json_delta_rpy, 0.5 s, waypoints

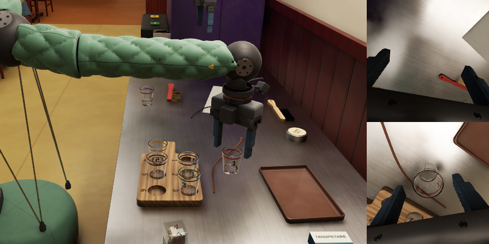R 673 -856 69, 0 0 -100, 60 -80 0, 73. L 816 -164 208, 0 0 -100, 0 -100 0, 110. Camera 337 -1609 516, 25 87 -43, 97 -26 3

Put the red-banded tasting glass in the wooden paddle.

{"right": {"position": {"x": 0.7, "y": 0.5, "z": -26.5}, "rotation": {"roll": 0.2, "pitch": -0.3, "yaw": 0.1}, "grip": 0.07}, "left": {"position": {"x": 0.2, "y": -0.2, "z": -0.1}}}
